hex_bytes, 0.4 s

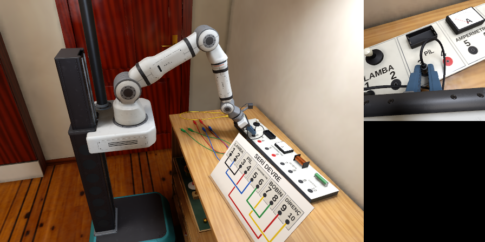R 402 759 1131, 71 71 -2, -2 -1 -100, 12. Base. Camera 817, 1 53 85, 100 -2 0

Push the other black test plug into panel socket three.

7967FF864800800800FEE800800800
